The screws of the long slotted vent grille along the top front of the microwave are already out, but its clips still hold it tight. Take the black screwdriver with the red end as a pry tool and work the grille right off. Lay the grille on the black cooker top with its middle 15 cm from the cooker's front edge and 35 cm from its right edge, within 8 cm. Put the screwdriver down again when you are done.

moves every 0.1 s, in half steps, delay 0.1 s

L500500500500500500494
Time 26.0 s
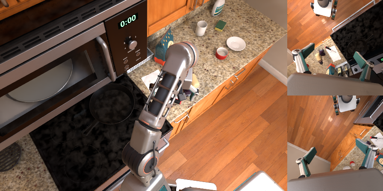C562 R675687327500600500401500513144e689668258 L531687344500600500401500512144e500668281

L504518509501510502500
L514544521500524506487
L519568532499536511500
L522578538497540513481
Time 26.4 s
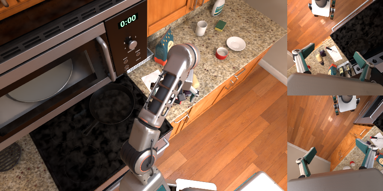C562 R675687327500600500401500513144e689668258 L533692346498600500402498520144e499669282

L525580539497542511500
L524578537497542511483
L522580538499542511500
L523580540499542511494
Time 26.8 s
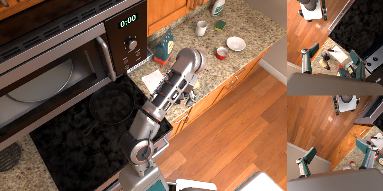C562 R675687327500600500401500513144e689668258 L537708354489599500413490547118e497675293

L523580540499542511500
L525578539499544511493
L525580539499544511500
L524580537499542511494
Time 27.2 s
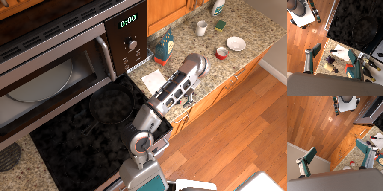C562 R675687327500600500401500513144e689668258 L541720360483599502427486566105e497678298

L522580538499542513500
L523578540499542513494
L523580540499544511500
L525580539499542511494
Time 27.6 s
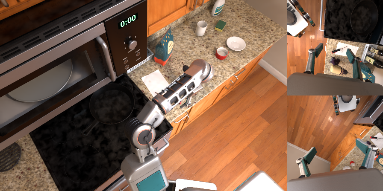C562 R675687327500600500401500513144e689668258 L545734367476597506447482583093e499683306

L523580540499542511500
L525580539499542511493
L525580539499544511500
L525580539499544513494
